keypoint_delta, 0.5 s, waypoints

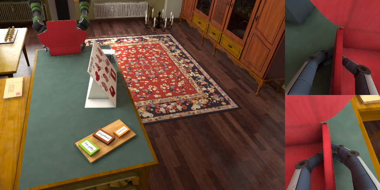R -719 917 1709, 15 76 -63, -96 -3 -27, 4, tips 0 -17 144, 12 3 148, -12 5 142. L -479 917 1788, 23 76 -61, -94 2 -34, 6, tips 0 18 144, 12 -4 148, -12 -8 143. Base. Camera 942, 4 61 79, 100 -6 0

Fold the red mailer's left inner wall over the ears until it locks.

R545496466497497496506497499t500511496i500485493m500500500 L545497462508495499496495494t500491497i500514494m500500500 B501499500
